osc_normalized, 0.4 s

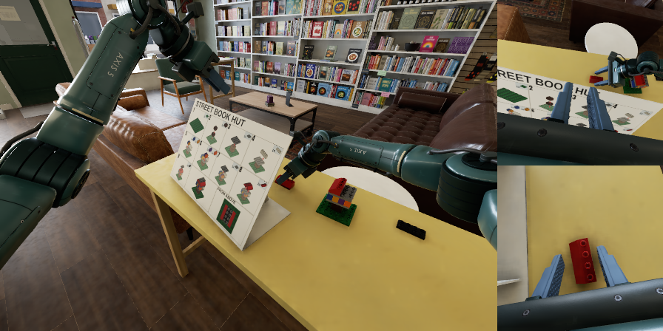R 688 -111 32, 36 41 -84, 75 -66 0, 49. L 640 84 341, 50 -50 -71, -72 -70 -1, 22. Base. Camera 118 2 453, 84 2 -55, 3 -100 0

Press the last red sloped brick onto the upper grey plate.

[0.000, -0.001, -0.085, 0.000, 0.000, 0.000, 0.12, 0.000, 0.000, 0.000, 0.000, 0.000, 0.000, 0.59, 0.000, 0.000, 0.000]
